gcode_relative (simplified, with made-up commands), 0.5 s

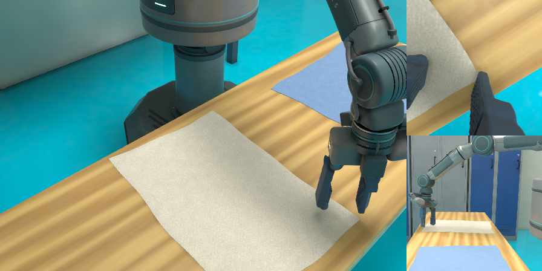R 282 700 41, -4 6 -100, -63 77 7, 50. Camera 819 874 585, -54 -56 -62, -72 69 0

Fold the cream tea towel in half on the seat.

G91 G1 X-0.3 Y1.4 Z-0.4 A-0.2 B0.5 C-0.1 S50.0
